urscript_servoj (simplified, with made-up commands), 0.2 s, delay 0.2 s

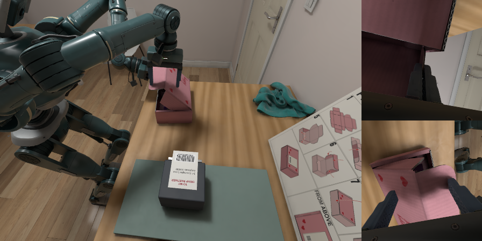R joints 118 9 -110 61 -54 96 -42, 521 -55 172, -11 0 -99, -99 1 11, 84. L joints 123 22 -134 128 -154 78 130, 515 102 107, 94 0 -34, -1 100 -1, 2. Torso joints 309. Base. Camera 578 -577 539, 0 67 -74, 100 -2 -2
right: servoj([2.0535, 0.1650, -1.9186, 1.0598, -0.9506, 1.6692, -0.7355])
right: rq_move(60)
left: servoj([2.1419, 0.3813, -2.3327, 2.2378, -2.6954, 1.3586, 2.2683])
left: rq_move(250)
set_torso([0.309])
set_base([0.000, 0.000, 0.0000])

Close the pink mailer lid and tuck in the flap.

right: servoj([2.0365, 0.1694, -1.9559, 1.0869, -0.9470, 1.6158, -0.7370])
left: servoj([2.2073, 0.4263, -2.2799, 2.2925, -2.5259, 1.2996, 2.1882])
left: rq_move(208)
set_base([0.000, 0.000, 0.0001])
